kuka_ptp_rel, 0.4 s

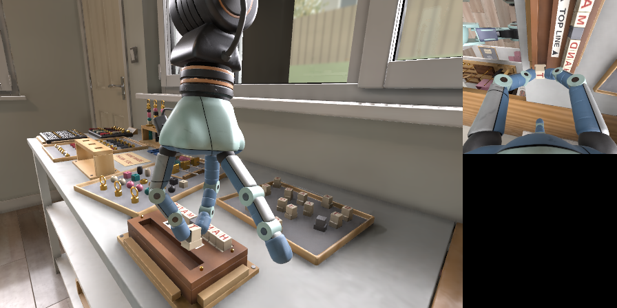R joints 10 18 121 -6 40 23, 337 -89 847, -15 -7 -99, 87 -49 -10, 80, tips 0 -16 147, 14 8 147, -97 56 127. Torso joints 212. Base. Camera 183 -297 1003, 69 68 -25, 71 -71 2

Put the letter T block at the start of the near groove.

PTP_REL {A1 -1.15, A2 2.06, A3 -0.48, A4 -3.25, A5 -0.17, A6 6.48}
GRIP(65.0)
